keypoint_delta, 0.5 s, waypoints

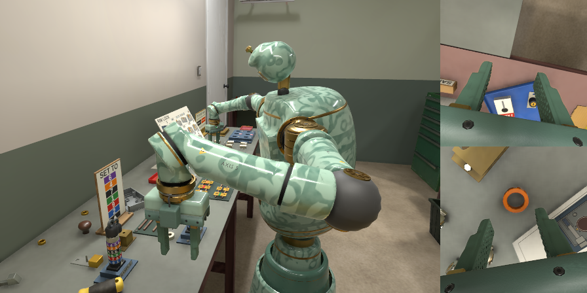R -35 507 1680, -1 100 1, -72 0 -69, 50. L -77 359 469, 0 100 1, 97 0 -23, 50. Base. Camera 558, 0 30 95, 100 0 0

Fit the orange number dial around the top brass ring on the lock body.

R501528490 L500500500500501500500501500 B500500500
